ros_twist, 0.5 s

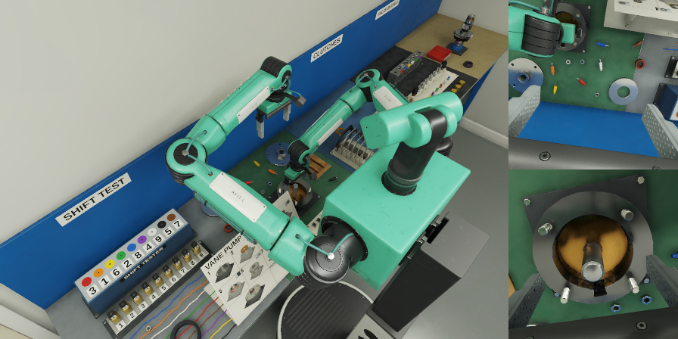R 464 -143 108, 0 0 -100, -4 100 0, 110. L 500 -31 505, 0 0 -100, 0 100 0, 110. Base. Camera -68 572 1273, 47 -42 -77, -69 -73 -2

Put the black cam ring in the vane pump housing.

right_twist: {linear: {x: 0.000, y: 0.000, z: 0.004}, angular: {x: 0.00, y: 0.00, z: 0.00}}
right_gripper: {position: 0.110}
left_twist: {linear: {x: 0.000, y: 0.000, z: 0.000}, angular: {x: 0.00, y: 0.00, z: 0.00}}
left_gripper: {position: 0.110}
cmd_vel: {linear: {x: 0.000, y: 0.000}, angular: {z: 0.000}}
